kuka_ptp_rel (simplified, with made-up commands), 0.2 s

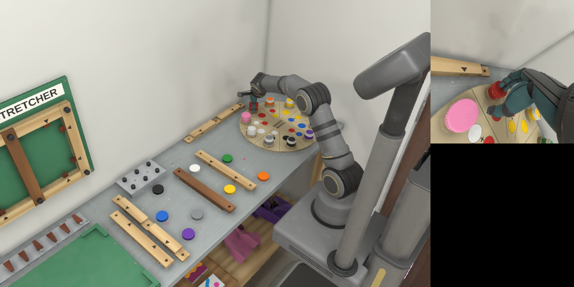R joints 16 37 -5 80 -30 33 53, 590 -235 50, 3 -2 -100, 64 -77 4, 46, tips 13 9 105, 18 68 105, 4 68 104. Torso joints 496. Base. Camera -224 878 1019, 52 -55 -65, -74 -68 -1

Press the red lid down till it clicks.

PTP_REL {A1 -0.06, A2 0.00, A3 0.00, A4 -0.03, A5 -0.01, A6 0.08, A7 0.03}
GRIP(48.3)
SET_index({index_x -0.1, index_y 0.9, index_z 0.1})
SET_middle({middle_x -0.2, middle_y 1.1, middle_z 0.8})
